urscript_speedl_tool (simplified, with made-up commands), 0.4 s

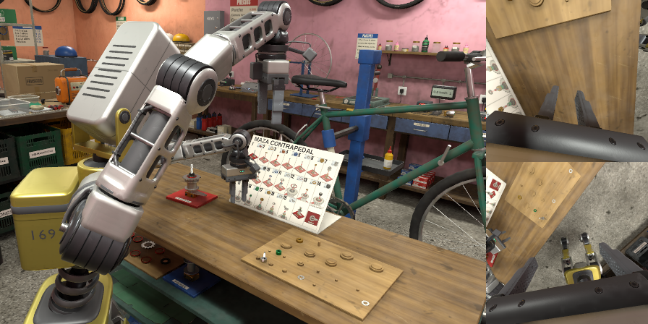R 65 164 882, 0 100 0, 21 0 -98, 110. L 1 529 1240, 0 100 0, -91 0 -41, 31. Base. Camera 661, 1 31 95, 100 -3 0

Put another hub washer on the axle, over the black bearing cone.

right: speedl(in_tool([0.000, 0.000, 0.000, 0.00, 0.00, 0.00]), a=5)
right: rq_move(0)
left: speedl(in_tool([0.222, -0.035, 0.042, -0.01, 0.00, -0.30]), a=5)
left: rq_move(184)
set_base([0.000, 0.000, 0.000])
